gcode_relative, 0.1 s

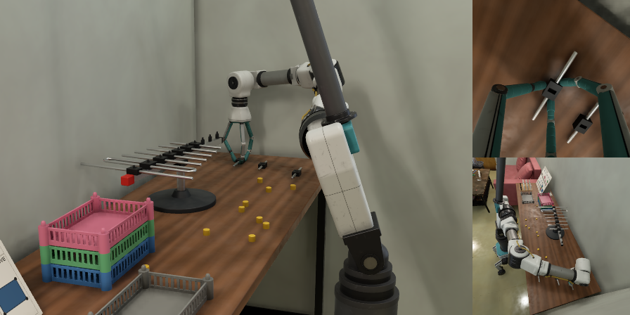R 424 -753 14, 0 0 -100, -98 18 0, 32, tips 0 -17 199, 22 12 200, -22 12 200. Base. Camera 140 1525 597, 13 -96 -24, -99 -13 0

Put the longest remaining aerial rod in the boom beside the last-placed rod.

G91 G1 X0.0 Y0.0 Z0.0 A0.0 B0.0 C0.0 S14.0
M100 (thumb) 0.0 8.8 -3.5
M100 (index) -10.5 -6.1 -5.8
M100 (middle) 10.5 -6.1 -5.8
